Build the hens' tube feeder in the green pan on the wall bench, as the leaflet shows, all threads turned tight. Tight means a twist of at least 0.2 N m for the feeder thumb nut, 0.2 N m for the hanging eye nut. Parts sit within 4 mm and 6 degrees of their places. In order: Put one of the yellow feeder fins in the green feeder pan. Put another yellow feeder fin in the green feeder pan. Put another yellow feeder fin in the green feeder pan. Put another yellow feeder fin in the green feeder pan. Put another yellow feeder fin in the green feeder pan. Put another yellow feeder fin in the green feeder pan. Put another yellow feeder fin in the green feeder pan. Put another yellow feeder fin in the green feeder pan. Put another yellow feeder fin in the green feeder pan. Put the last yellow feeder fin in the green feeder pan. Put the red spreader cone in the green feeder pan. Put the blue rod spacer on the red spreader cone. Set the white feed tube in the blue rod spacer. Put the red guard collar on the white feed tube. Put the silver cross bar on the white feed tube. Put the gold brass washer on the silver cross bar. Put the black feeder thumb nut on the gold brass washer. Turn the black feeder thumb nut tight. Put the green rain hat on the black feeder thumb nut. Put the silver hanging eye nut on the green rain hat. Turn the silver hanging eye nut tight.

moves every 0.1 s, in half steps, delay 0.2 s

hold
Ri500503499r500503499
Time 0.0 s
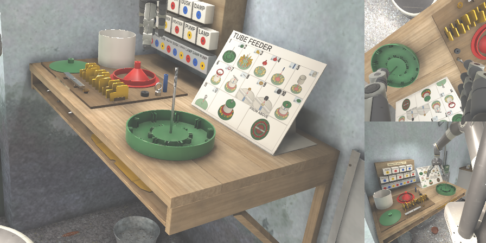C523 R481577598500600500502500600152t500408676i530590678m500590678r470590678e391475574

Ri500513494r500513494
Ri500521490r500521490
Ri500528482r500528482
Ri500521485r500521485
Ri500512490r500512490
hold
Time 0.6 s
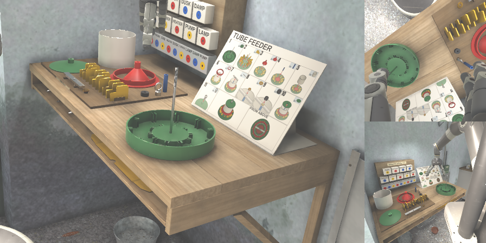C523 R481577598500600500502500600152t500407676i530614666m500590678r470614666e391475574

Ri500508494r500508494
Rt500501500i500507494m500499500r500507494
R495492505500506500500t500509500m500491500
R490480515502514500500t500512500m500488500
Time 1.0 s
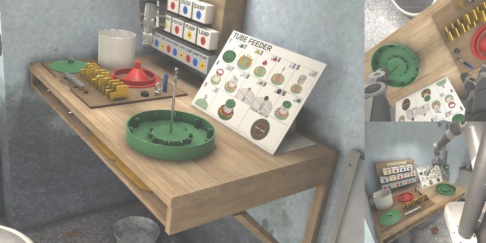C523 R481577598500600500502500600152t500407676i530621661m500590678r470621661e391475574

R476482537504534499500t500511500m500489500
R458496562504558499500t500509499m500490499
R448510577504570499500t500508499m500489499
R448524577504570499500t500507500m500489500
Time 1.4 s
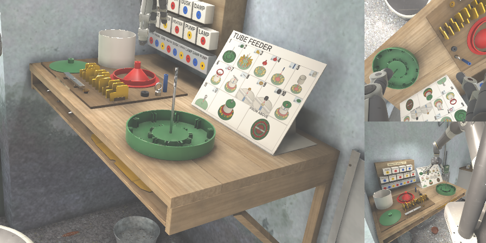C523 R477575604501600502522498597135t500419676i530624657m500578679r470624657e386472576

R450532573505568497500t500507500m500488500
R453536570505566497500t500507500m500488500
R451540571505564497500t500507500m500488500
R451542571503564496500t500508500m500488500
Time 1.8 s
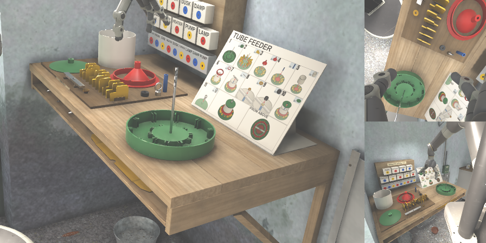C523 R466580621504600504569494572114t500427676i530624657m500564678r470624657e380471582

R453546570503564496500t500508500m500488500
R451548571503562496500t500509500m500488500
R450548573501562496500t500510500m500488500
R448548575501562496500t500510500m500488500
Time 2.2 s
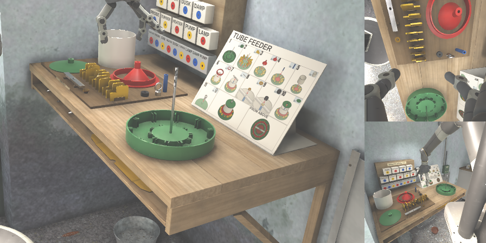C523 R455590637509600502595491530091t500435676i530624657m500550678r470624657e377472591

R446550577501564496500t500510500m500488500
R443552580501566496500t500509500m500488500e476528575
R443554584501566496500t500510500m500488500e473536583
R438556590500566498500t500511500m500488500
